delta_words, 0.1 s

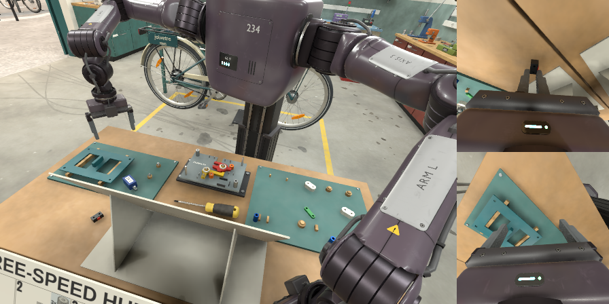R -367 452 664, 1 100 0, 81 -1 59, 110. L 158 520 166, -14 94 31, -91 0 -41, 13. Base. Camera 548, 5 61 79, 100 -8 0

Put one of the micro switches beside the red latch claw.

R right 0 tipaway 0 L right 26 up 28 away 2 tipaway 0 close 4 B500500500
